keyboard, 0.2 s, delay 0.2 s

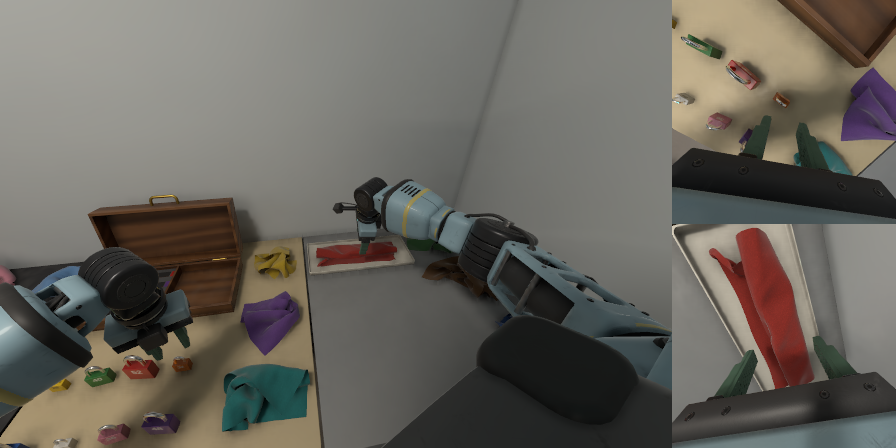R 83 502 643, -5 95 30, -4 -30 95, 78. L -320 473 268, -6 100 7, 85 1 52, 36. Base. Head -31 34. Camera 1401, 0 57 82, 100 0 0

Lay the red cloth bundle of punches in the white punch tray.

R> a2 f1 w1 q1
